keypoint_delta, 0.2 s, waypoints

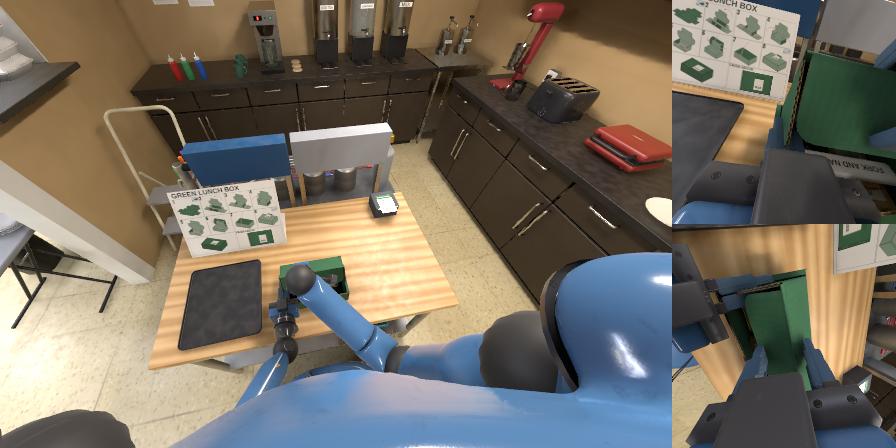R -108 730 326, -8 90 43, -17 -44 88, 52. L -193 796 324, -19 15 97, 98 -1 20, 6. Base. Camera 896, 0 79 61, 100 0 0

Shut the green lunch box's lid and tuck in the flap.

R501501499499498506501501498 L499499501524500504477500494 B500500500
